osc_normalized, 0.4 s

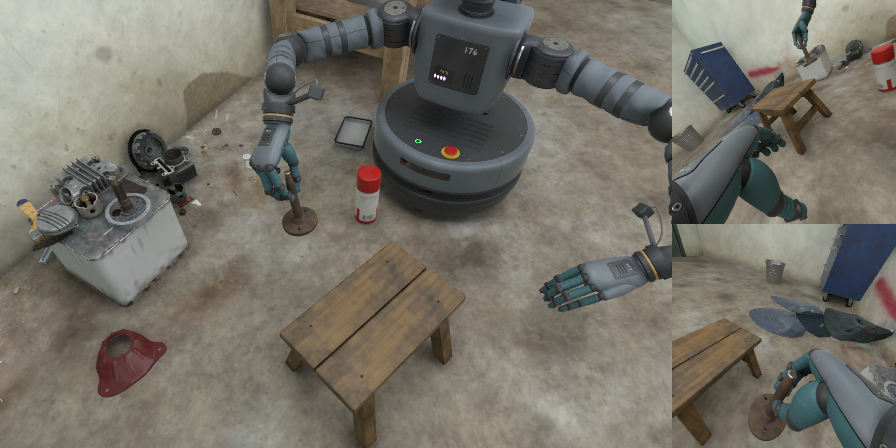R 572 -169 327, 4 41 -91, 100 -9 1, 11, tips 14 31 124, 23 57 125, 6 57 125, -10 43 56, -22 42 51. L 435 393 203, 9 -32 -94, -64 71 -30, 84, tips 15 3 125, 22 -96 126, 4 -97 126, -12 -97 121, -28 -96 107. Camera 1088 224 972, -57 -32 -76, -49 87 0

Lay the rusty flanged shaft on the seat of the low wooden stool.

[0.224, 0.460, 0.088, 0.000, 0.006, 0.128, 1.00, 0.010, 0.006, 0.001, 0.000, 0.000, 0.000, 0.003, 0.006, 0.009, 0.000, 0.000, 0.000, 0.000, 0.000, 0.000, 0.000, 0.001, -0.002, 0.000, 0.000, 0.000, -0.74, 0.000, 0.000, 0.000, 0.000, 0.000, 0.000, 0.000, 0.000, 0.000, 0.000, 0.000, 0.000, 0.000, 0.000, 0.000]
